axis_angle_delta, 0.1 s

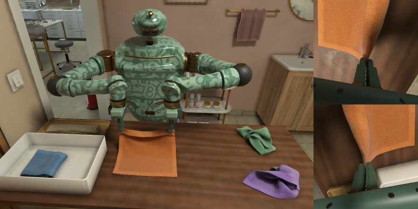R 414 -109 113, 4 1 -100, 100 0 4, 4. L 413 118 114, 5 0 -100, -100 -1 -5, 4. Base. Camera 1153 99 686, -86 -5 -51, -6 100 0

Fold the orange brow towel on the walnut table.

right position: 1.1 0.1 0.1; rotation: -0.07 -0.96 0.27 1.8; gripper: 0.1
left position: 1.1 0.1 0.0; rotation: 0.20 -0.98 0.00 1.6; gripper: 0.2
base: 0.0 0.0 0.0
